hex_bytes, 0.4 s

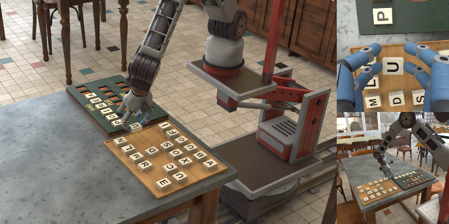R -85 863 1351, -16 94 28, 85 -1 53, 34, tips 18 -25 146, 18 25 146, -18 26 146, -18 -26 147. Base. Camera 936, 2 52 85, 100 -4 0

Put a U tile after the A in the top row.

C9E7AA99D7E37F47F6B988008008008008008008007F37FF800815807800800800
